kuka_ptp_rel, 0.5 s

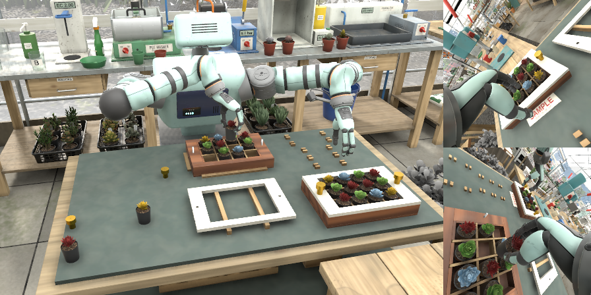R joints 116 41 -57 128 110 -105 103, 393 56 137, 1 -1 -100, 72 69 0, 32, tips 13 16 105, 18 60 106, 3 60 105. L joints 82 93 -42 109 107 -89 67, 579 336 132, 0 0 -100, -100 0 0, 50, tips 13 -8 105, 18 -71 106, 4 -70 106. Torso joints 100. Base. Camera 1497 -202 699, -85 17 -49, 20 98 0

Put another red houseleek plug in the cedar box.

R: PTP_REL {A1 -3.05, A2 -4.42, A3 -3.70, A4 2.29, A5 -6.76, A6 0.06, A7 3.99}
R: GRIP(17.2)
L: PTP_REL {A1 0.06, A2 0.10, A3 0.04, A4 0.10, A5 0.09, A6 -0.05, A7 0.06}
L: GRIP(49.5)
